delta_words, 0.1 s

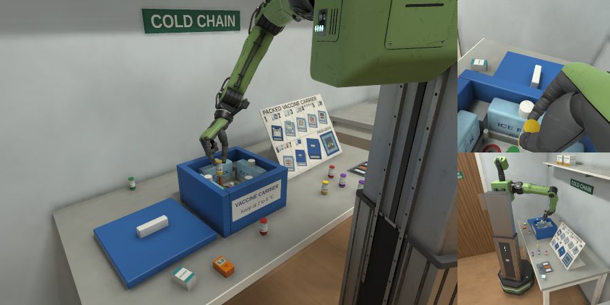R -46 376 830, 17 93 -32, -85 -2 -53, 7, tips 16 31 124, 16 61 125, 7 44 63, -10 42 56. Base. Camera 548, -1 39 92, 100 4 0

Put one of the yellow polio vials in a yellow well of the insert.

R right 36 down 22 near 24 tipnear 2 cw 12 tipright 2 close 7t501511497i501489497m500500500r500500500 B500500500
